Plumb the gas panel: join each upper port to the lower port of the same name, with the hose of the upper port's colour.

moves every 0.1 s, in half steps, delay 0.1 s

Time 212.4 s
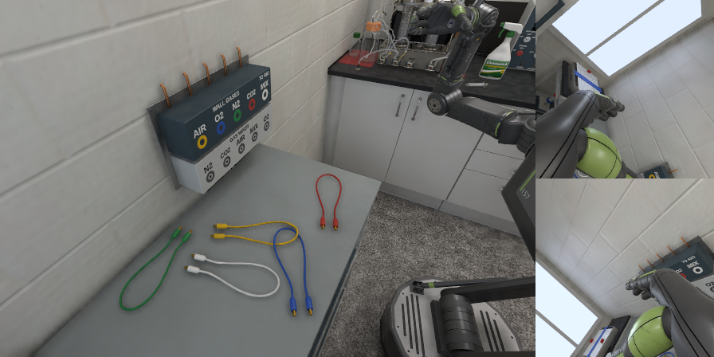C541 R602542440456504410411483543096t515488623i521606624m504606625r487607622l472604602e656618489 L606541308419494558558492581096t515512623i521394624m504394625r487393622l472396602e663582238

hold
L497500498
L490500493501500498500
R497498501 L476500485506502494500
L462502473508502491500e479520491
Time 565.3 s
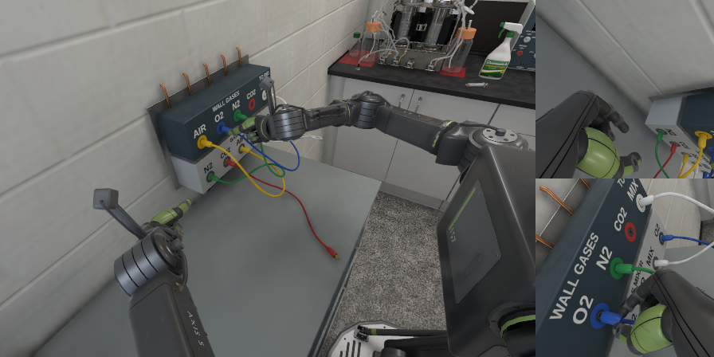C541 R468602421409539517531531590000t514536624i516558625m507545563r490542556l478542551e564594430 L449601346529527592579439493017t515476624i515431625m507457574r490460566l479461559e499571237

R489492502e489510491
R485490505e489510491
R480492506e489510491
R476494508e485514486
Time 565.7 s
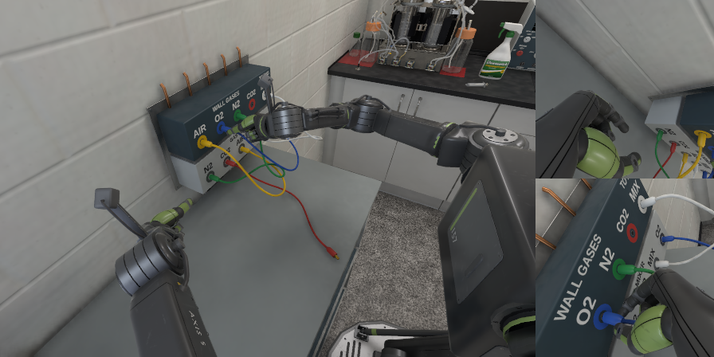C541 R468601421410539517531531590000t513536623i516558625m507545563r490543556l478542551e562597428 L449601346529527592579440493017t515476624i515431625m507457574r490460566l479461559e499571237

R473494509e487512487
R473494509e487512487
R473498509
hold
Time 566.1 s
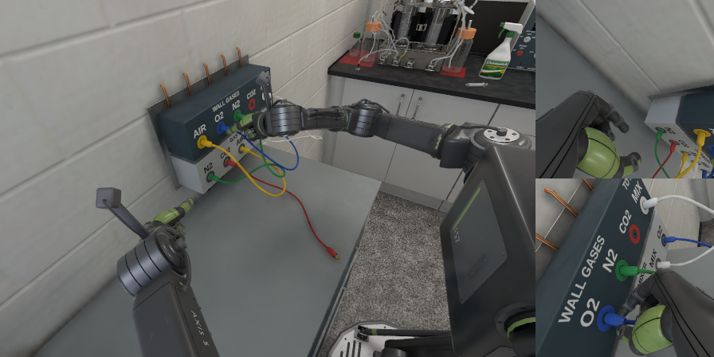C541 R466601422410540518531531590000t508537623i516558625m507545563r490543556l478542551e560600426 L450600346529527592579440493017t515476624i515431625m507457574r490460566l479461559e499571237

hold
hold
R484500502
R489500502
R496498500
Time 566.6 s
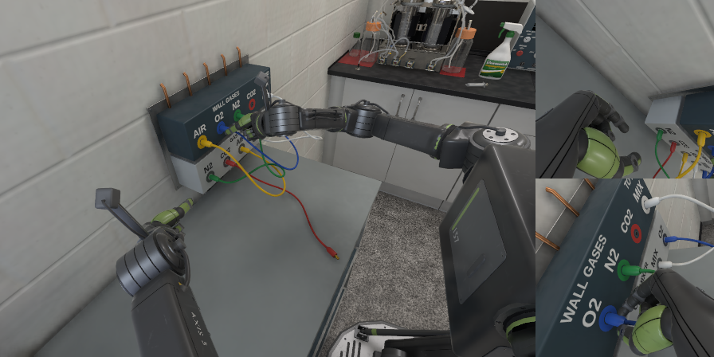C541 R466601422410539518532531590000t508537623i516558625m507545563r490543556l478542551e560600426 L449601345529527592579440493017t515476624i515431625m507457574r490460566l479461559e499571237

R502498497
R506498494
R509498494
hold
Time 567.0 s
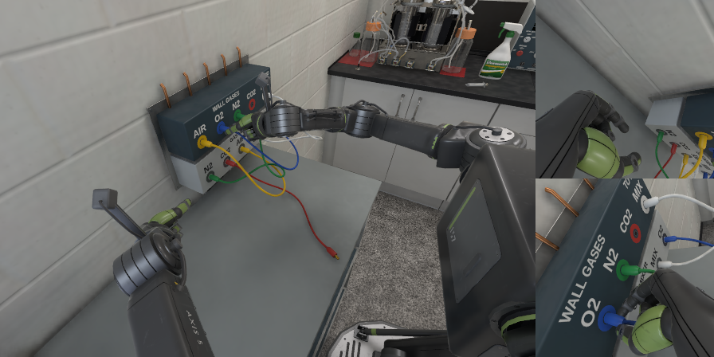C541 R466601422410539518531531590000t509536623i516558625m507545563r490543556l478542551e561600427 L448601346529527592579439493017t515476624i515431625m507457574r490460566l479461559e499571237

hold
Rt510538480
R506496494t508528487i505471485m500500502r500499502l500499501
Rt506506497i501492496m500497504r500497506l501497503
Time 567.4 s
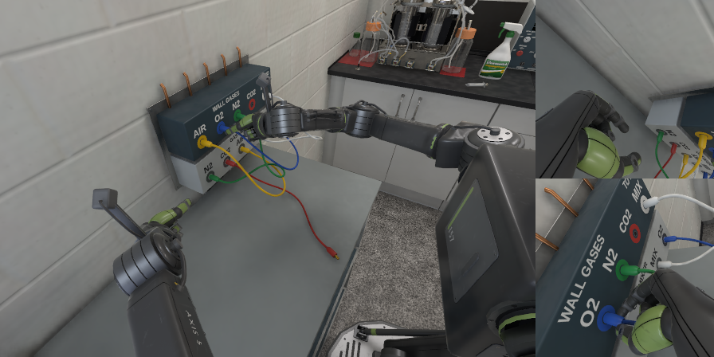C541 R467601422410539518531531590000t510536623i517558625m507545563r490543556l478542551e561600427 L448601346529527592579439493017t515476624i515431625m507457574r490460566l479461559e500570237

Rt505491501i499509500m499499509r500498506l501498507
Rt505488501i498511500r500499505l501499507
Rt504488501i498512500m500501505
Rt501494501i499505501m500500502r500500502l500500504
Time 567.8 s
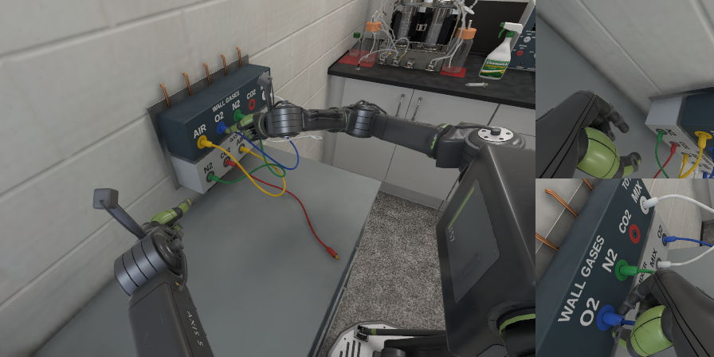C541 R467600421409539517530531590009t515530624i516565625m506543571r490541562l479539557e562600427 L449601346529527592579439493017t515476624i515431625m507457574r490460566l479461559e500570237

Rt500499500i500501500m500500502r500500502
Rr500500502
Rl501500501
R506496499i500499500r500500501
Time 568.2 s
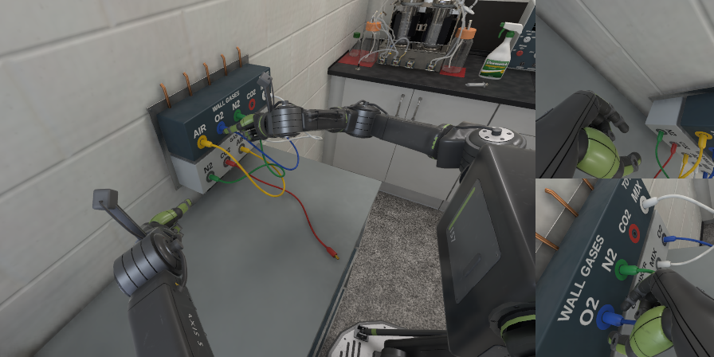C541 R467601421409539517531531590018t516524624i515570625m506543574r490541565l478539561e562601427 L448601346529527592579439493017t515476624i515431625m507457574r490460566l479461559e500571237

R510492499l501500500
R516484498
R530474493l500500499
R544468488
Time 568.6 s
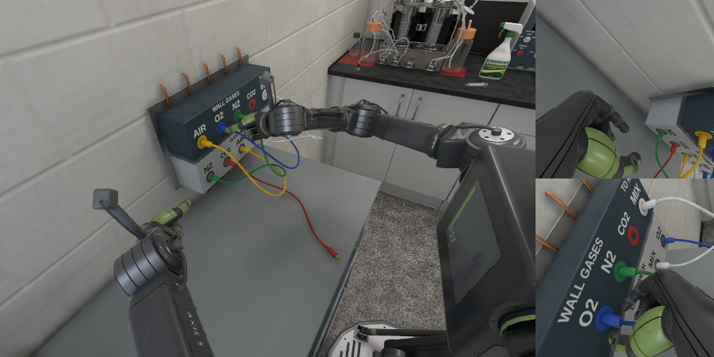C541 R469599421409539517530532590017t515524624i515569625m506543574r490541566l479539561e563600428 L449601346529527592579439493017t515476624i515431625m507457574r490460566l479461559e500570237

R553466484l500500499e516484515
R556470479l500500499
R547478483
R532486487
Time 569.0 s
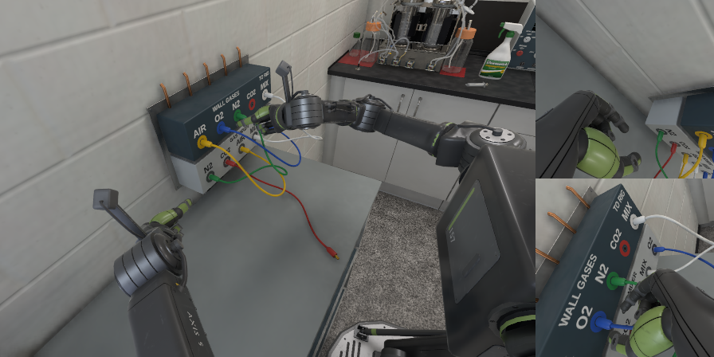C541 R480592417409539517530531590017t515524624i515569625m506543574r490541566l479539560e566597431 L449601346529527592579439493017t515476624i515431625m507457574r490460566l479461559e500571237

R515492495
R506496499
hold
hold
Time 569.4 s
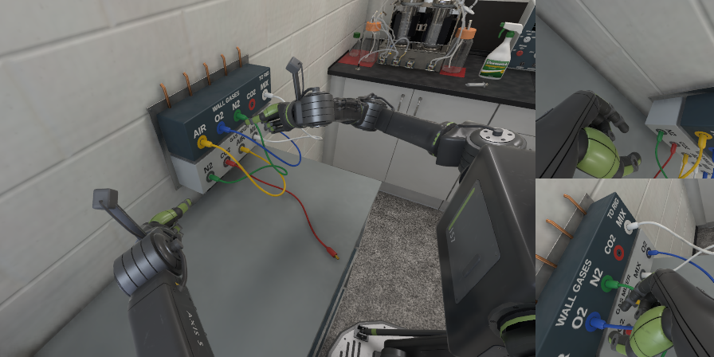C541 R483591416409539517530532590017t515524624i515569625m506543574r490541566l479539560e566597431 L448601346529527592579439493017t515476624i515431625m507457574r490460566l479461559e499571237

R508498498500496500500
R515498495500492500500
R525498495503484499500
R534496491504474498500
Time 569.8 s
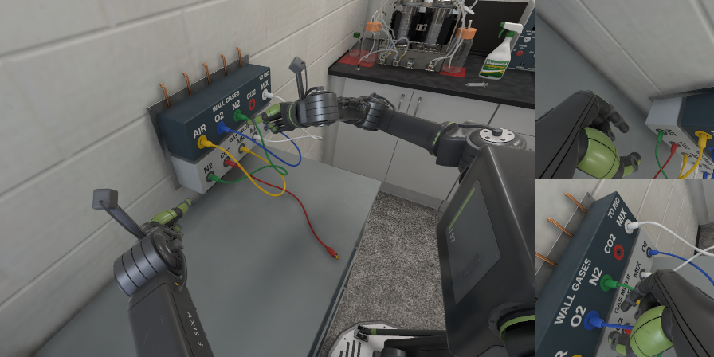C541 R485591415409539513527531591017t515524624i515569625m506543574r490541566l479539560e568598432 L448601346529527592579439493017t515476624i515431625m507457574r490460566l479461559e500571237

R544496490505468496500
R550496489506464494500e574498536
R550498489506462494500e583494534
R550496489506462494500e584492528
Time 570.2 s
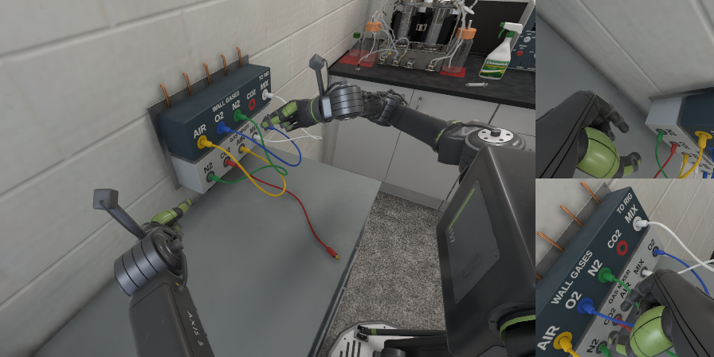C541 R494591413409542492504527596017t515524624i515569625m506543574r490541566l479539560e581598439 L449601346529527592579439493017t515476624i515431625m507457574r490460566l479461559e500571237

R548498488506462494500e586492522
R545504486505462496500e589490517
R540508486507462497500
R538514486507462497500
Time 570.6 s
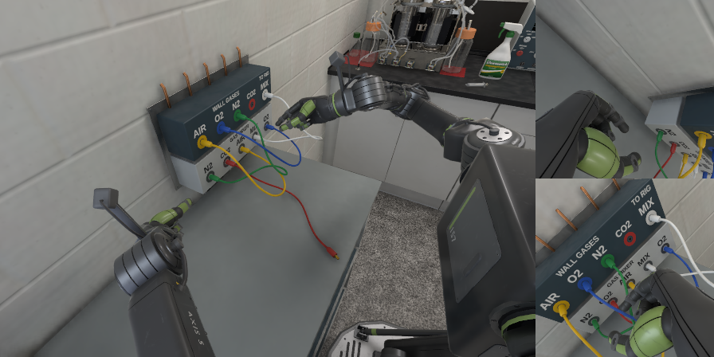C541 R505592409418546467475523594017t515524624i515569625m506543574r490541566l479539560e604595445 L449601346529527592579439493017t515476624i515431625m507457574r490460566l479461559e499571237

R533522486506462499500
R530528486507462500500
R529530485507462500500
R527530484507462500500
